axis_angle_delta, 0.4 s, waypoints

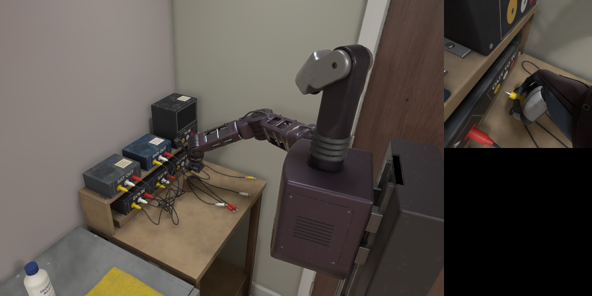R 569 -424 846, 42 23 -88, -12 -94 -31, 1, tips 14 29 89, 16 47 91, 6 37 53, -8 36 47, -18 35 43. Base. Camera 56 538 1619, 30 -80 -51, -93 -37 3

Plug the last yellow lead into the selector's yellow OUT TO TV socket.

position: 0.0 -0.1 0.1; rotation: -0.46 -0.89 -0.02 0.4; gripper: 0.0; thumb: 0.2 1.1 -0.5; index: 0.2 -1.1 -0.6; middle: 0.0 0.0 0.0; ring: 0.0 0.0 0.0; little: 0.0 0.0 0.0
base: 0.0 0.0 0.0
